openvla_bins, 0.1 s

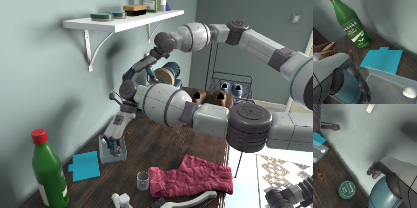R -78 -89 1114, -3 89 46, -99 3 -12, 119, tips 22 -23 147, 30 139 148, 6 139 149. L -163 194 867, -3 89 45, 36 -41 84, 0, tips 21 -46 154, 25 -65 155, 9 -54 91. Camera 597, 3 -89 -46

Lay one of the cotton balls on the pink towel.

128 128 128 128 128 128 255 128 128 128 128 128 128 128 128 128 128 127 127 128 128 128 0 128 128 128 128 129 127 128 127 127
